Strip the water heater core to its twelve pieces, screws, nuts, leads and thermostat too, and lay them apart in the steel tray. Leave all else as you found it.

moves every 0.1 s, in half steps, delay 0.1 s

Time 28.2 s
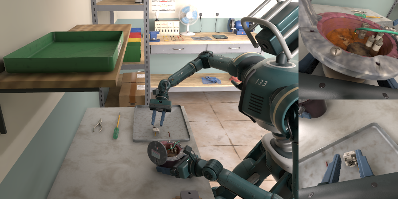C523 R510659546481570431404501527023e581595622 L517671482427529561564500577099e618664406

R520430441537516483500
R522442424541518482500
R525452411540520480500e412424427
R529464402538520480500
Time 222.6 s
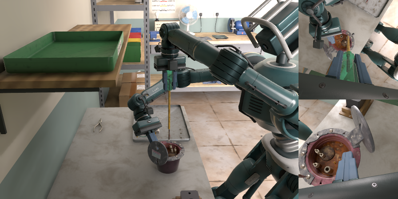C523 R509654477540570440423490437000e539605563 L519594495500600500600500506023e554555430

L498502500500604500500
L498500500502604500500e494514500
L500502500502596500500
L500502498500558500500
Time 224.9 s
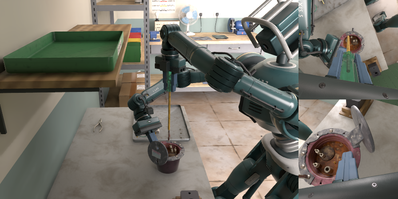C523 R509654477540570440423490437000e539605563 L520596495500600500578500437023e552559430

L498516500500406498500
L496516501500390498500e508484500
L496516501500390498500e510482500
L496518501498390499500e509484502
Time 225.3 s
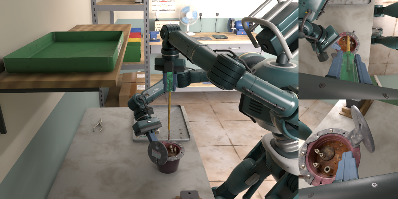C523 R509654477540570440423490437000e539605563 L519595495500600500600500497023e554555430

L496518501498388499500e511484501
L496518499499388496500e509484504
L496518499499388496500
L498518500500388498500
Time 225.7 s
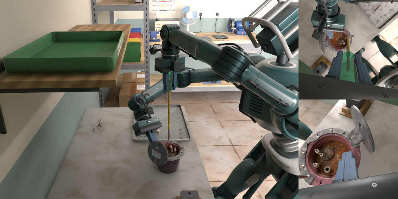C523 R509654477540570440423490437000e539605563 L519595495500600500570500572023e557550431

L498518500498388499500
L496518501499390496500
L496518501499388496500
L498518500500388498500
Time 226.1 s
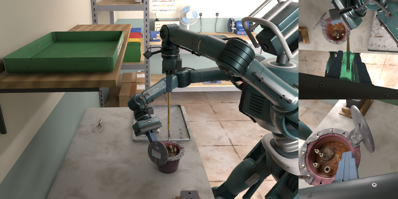C523 R509654477540570440423490437000e539605563 L519595495500600500504500600023e559547432

L498518500500388498500e519478512
L498518500500390498500e520478514
L498518500500396498500e516482513
L498518500500434498500e508490506
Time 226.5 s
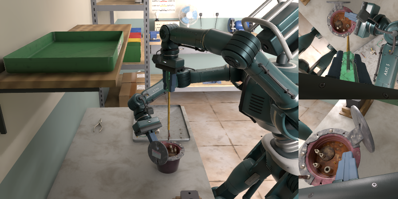C523 R509654477540570440423490437000e539606563 L519595495500600500429500571023e564542435

Le500498502
hold
hold
L499506502501542498500
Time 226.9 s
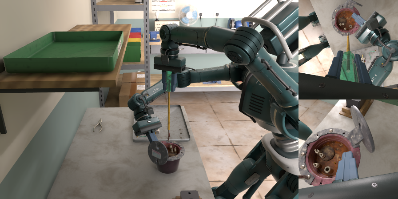C523 R509654477540570440423490437000e539605563 L519595495500600500412500548023e565540436

L499498502501588498500
L496494501502602500500
L498494500502602501500
L500498500502602501500
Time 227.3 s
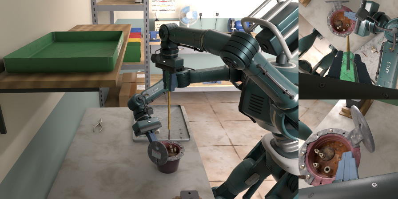C523 R509654477540570440423490437000e539605563 L519595495501600500448500585023e562543434

L500500500502604500500e486516493
L498500500500602500500
L498500500500602502500
L500502500502602500500
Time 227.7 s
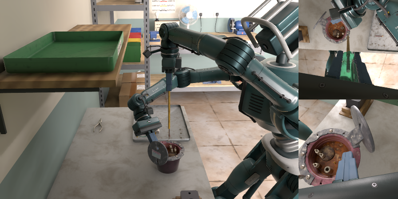C523 R509654477540570440423490437000e539605563 L519594495500600500523500597023e559547433

L500502500502602500500
L498500500502602500500
L500500500502604500500e491516498
L500502500502604500500
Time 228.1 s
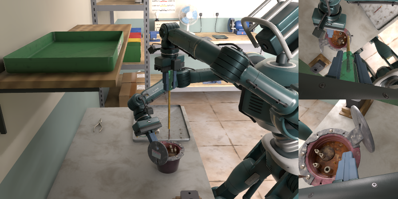C523 R509654477540570440423490437000e539605563 L519594495500600500585500552023e556552431

L500500500500602502500
L498500499502602501500
L498502499502602500500
L500502498500602500500
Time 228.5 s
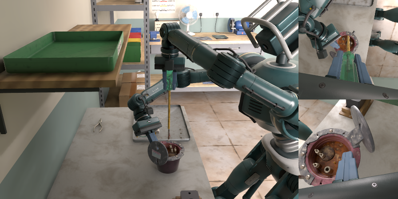C523 R509654477540570440423490437000e539605563 L519594495500600500597500476023e553556430

L500502500500596500500e494510501
L500502500500560500500
L498502500500520500500
hold
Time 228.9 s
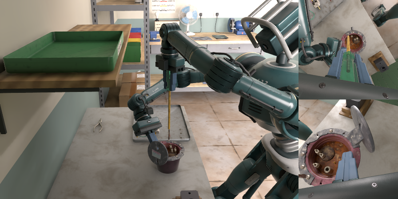C523 R509654477540570440423490437000e539605563 L519595495500600500563500423023e552559430

L498500500500500500500
hold
L498502500
hold
L498504500
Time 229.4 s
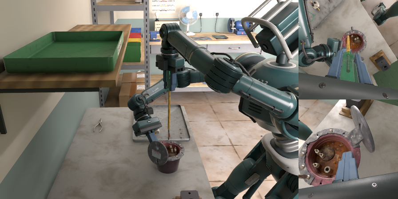C523 R509654477540570440423490437000e539605563 L519595495500600500562500422023e552559431

L498506500
L498510500
L498512499500498500500
L498514499500488500500
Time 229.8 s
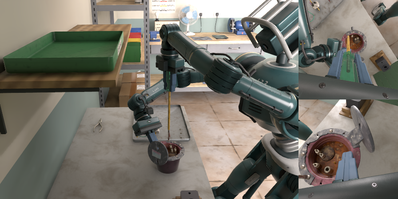C523 R509654477540570440423490437000e539605563 L519595495500600500563500422023e552559430

L498514499500476498500
L496514501500472498500
L496514501500472498500
L498514500500482498500
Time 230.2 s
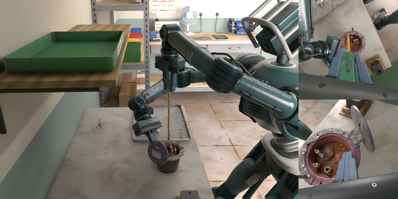C523 R509654477540570440423490437000e539605563 L519595495500600500576500435023e552559430

hold
hold
hold
L498514499500452498500
L498514500500406498500
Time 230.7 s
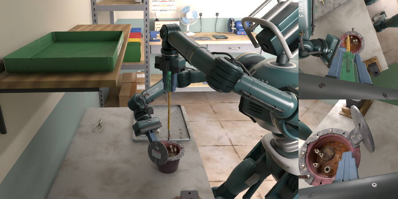C523 R509654477540570440423490437000e539605563 L519595495500600500578500437023e552559430

L498516500498392499500
L496516501498388499500
L496516499499388496500e511482501
L496516499499388496500
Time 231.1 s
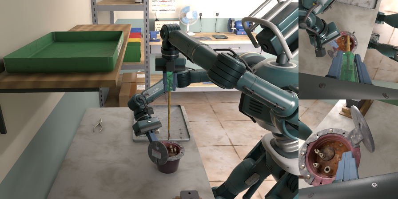C523 R509654477540570440423490437000e539605563 L519595495500600500598500518023e555554430

L498516500498388499500
L498516500498390499500
L498516500499390496500
L498516500499388496500
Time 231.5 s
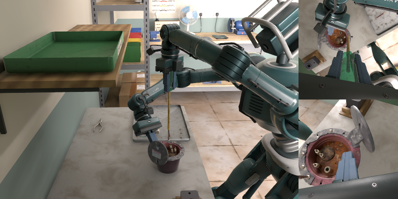C523 R509654477540570440423490437000e539606563 L519595495499600500553500585023e557550431

L498516500499388496500e515478509
L498516500499388496500
L498518500500388498500
L498518500500390498500
